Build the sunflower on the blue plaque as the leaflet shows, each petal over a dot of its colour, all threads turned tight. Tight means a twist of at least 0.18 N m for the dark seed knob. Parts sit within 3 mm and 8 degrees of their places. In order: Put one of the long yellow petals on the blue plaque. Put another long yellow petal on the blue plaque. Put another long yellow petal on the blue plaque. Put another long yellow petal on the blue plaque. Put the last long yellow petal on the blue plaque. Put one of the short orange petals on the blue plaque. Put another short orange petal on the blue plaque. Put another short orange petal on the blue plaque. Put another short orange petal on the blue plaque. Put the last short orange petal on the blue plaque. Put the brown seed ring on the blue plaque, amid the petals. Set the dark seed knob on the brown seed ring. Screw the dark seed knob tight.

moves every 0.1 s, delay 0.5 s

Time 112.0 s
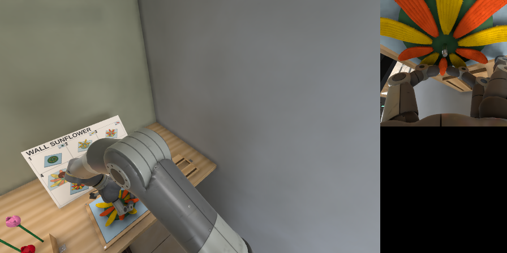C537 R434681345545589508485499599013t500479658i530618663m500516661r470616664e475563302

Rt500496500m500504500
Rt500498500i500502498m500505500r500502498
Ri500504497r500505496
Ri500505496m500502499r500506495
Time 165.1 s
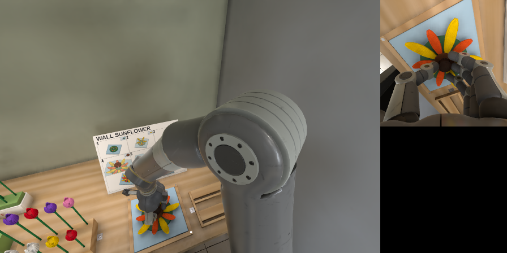C537 R464674331501600506520494598029t500477675i530518676m500529678r470517676e518534285

R500500501499555500500
R500500501500555500500
R501500501501554500500
R501500501500548500500
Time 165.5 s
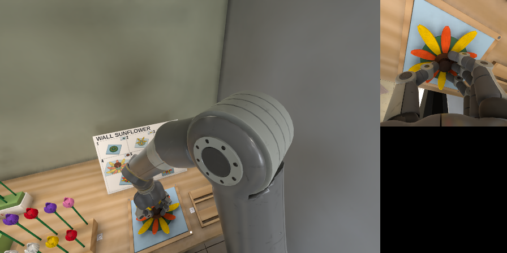C537 R463674331505600504583494556029t500477675i530518676m500529678r470517676e515535286

R500500500500538500500
R500500500500521500500
Rt500508498i500499500m500489497
hold
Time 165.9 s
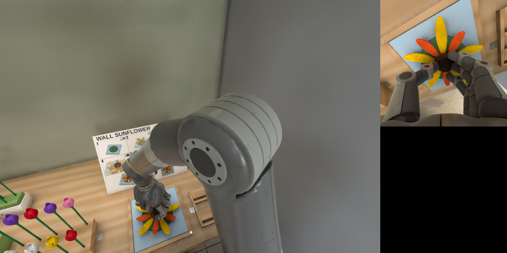C537 R463674332506600498597494476029t500477675i530518676m500529678r470517676e512536286

hold
Rt500506498m500492498
Rt500502499m500498499
Rt500499500i500501500m500501500r500501500
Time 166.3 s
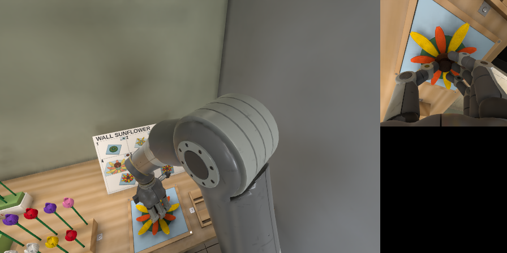C537 R463674332504600496569494428029t500477675i530518676m500529678r470517676e511536286

Rt500498500i500503500m500502500r500503500
Rt500496500i500505500m500503500r500504500
Rt500495500i500507500m500504500r500506500
Rt500491500i500510501m500506500r500511501
Rt500493500i500509501m500502499r500510501
Ri500507501m500498499r500508501
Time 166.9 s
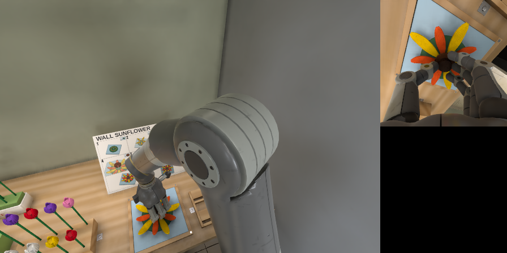C537 R463674332504600496569494428031t500476675i530518676m500530678r470517676e511536286

Ri500504501m500497500r500504501
R500500500500496500500
R501500499500482500500
R502500498500466500500
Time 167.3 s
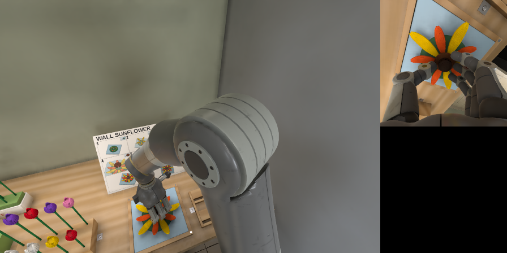C537 R463674332504600496569494428042t500469675i530526677m500535678r470526677e511536286

R501499498500454500500e507499503
R500499499500448500500
R500500500500445500500
R500500499500444500500
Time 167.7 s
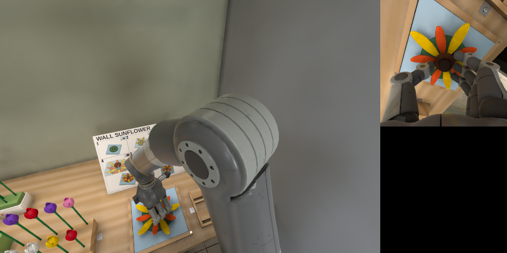C537 R463674332504600496574494433043t500466675i530531678m500533678r470532678e511536286

R500500499500446500500
R501500500500447500500
R501500500500448500500
R501500499499450500500
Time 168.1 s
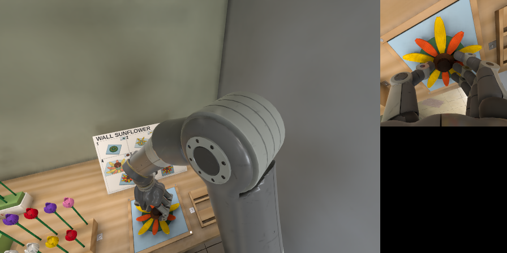C537 R464674332506600500600494498043t500466675i530531678m500533678r470532678e513536286

R500500500499451500500
R500500501500451500500
R501500500500452501500
R501499499500453501500
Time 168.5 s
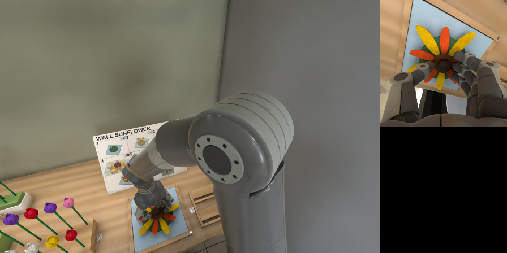C537 R464674332504600505569494572043t500466675i530531678m500533678r470532678e516535286

R501499500500454500500
R500500501500454500500
R500501501500454500500
R501500500500454500500
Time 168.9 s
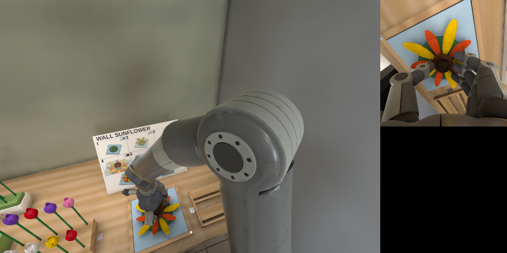C537 R464674332500600506500494600043t500466675i530531678m500533678r470532678e519535286

R501500500500454500500
R500500500500454500500
R500500501500454500500
R500500501500453499500
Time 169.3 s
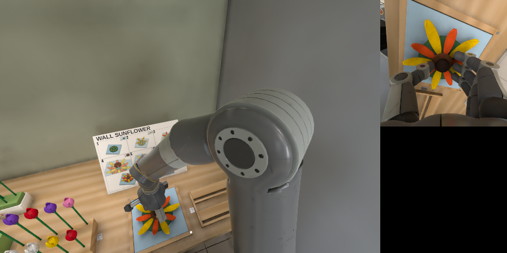C537 R464674332496600505435494575043t500466675i530531678m500533678r470532678e522534287

R500500501500452500500e509505516
R500500501500451500500
R501500501500449500500
R500500500500448500500
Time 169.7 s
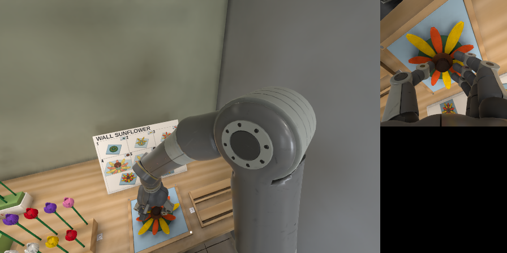C537 R464674331494600501401494515043t500466675i530531678m500533678r470532678e524535290

R499500500500446500500
R500500500500445500500
R500500500500445500500
R499500500500445500500
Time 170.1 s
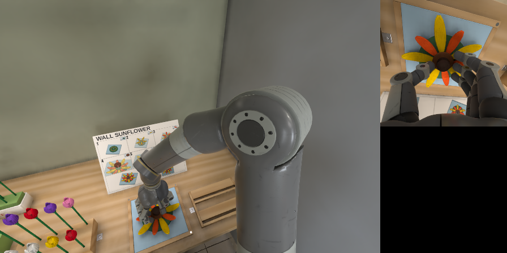C537 R464674332495600497418494443043t500466675i530531678m500533678r470532678e528536296

R499500500500449500500
R500500500500456500500
R500500500500471500500
R500500500500488500500
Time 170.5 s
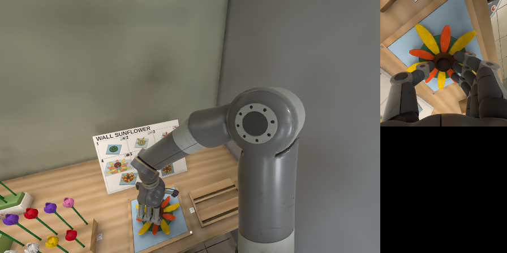C537 R464674332499600494487494401043t500466675i530531678m500533678r470532678e531539303

hold
R500500499
hold
hold
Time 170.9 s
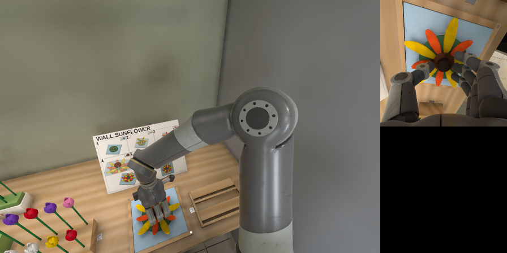C537 R464674332503600495555494417043t500466675i530531678m500533678r470532678e535543310

Rt500504500i500496500m500495500r500495500
Rt500511500i500489500m500488500r500489500
R501500500t500503500i500499500m500498500r500499500
Rt500502500i500498500m500499499r500498500
Rt500501500i500499500m500498499r500499500
Rt500506499i500496499m500494499r500495499
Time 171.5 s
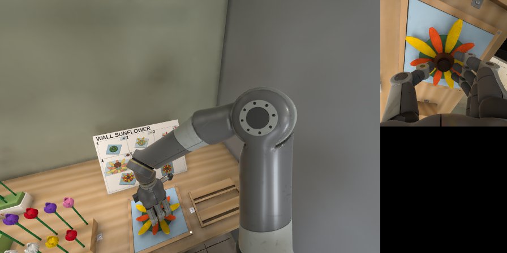C537 R464674332503600495560494420043t500466675i530531678m500533678r470532678e535543311

Rt500510498i500494499m500492499r500494499
Rt500511496i500494498m500492498r500494498
Rt500510497i500496499r500496499
Rt500510497i500497500m500491498r500497500
